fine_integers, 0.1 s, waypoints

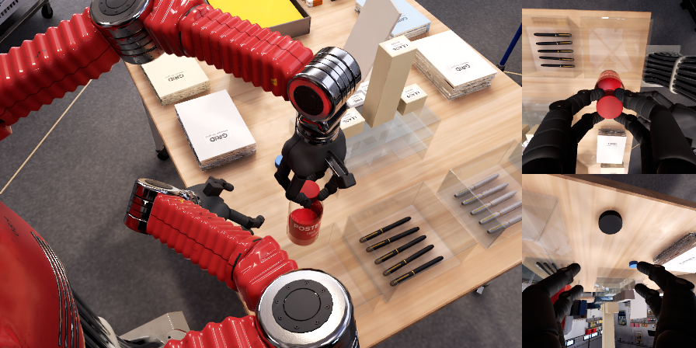R 453 42 940, 65 14 -74, -21 98 0, 80, tips 18 -48 146, 18 48 147, -18 48 147, -18 -48 146. L 545 -55 1073, 0 0 -100, -100 2 0, 12, tips 20 14 145, 18 -14 146, -18 -12 146, -18 14 145. Camera 279 -392 1695, 27 53 -81, 89 -46 0
45256,4204,93986,-2541,23970,1040,7978,1841,-4794,14631,1842,4784,14686,-1842,4755,14677,-1842,-4828,14628,54492,-5453,107281,21973,-22430,4,1184,1961,1372,14523,1842,-1412,14567,-1842,-1217,14550,-1842,1382,14516

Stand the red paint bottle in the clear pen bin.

45260,4225,93927,-2542,23892,1015,8033,1816,-4868,14625,1842,4817,14685,-1842,4831,14667,-1842,-4834,14621,53002,-10304,107228,21975,-22429,54,0,1660,-701,13437,2442,1877,12674,-1242,1574,12954,-1242,-1615,12816
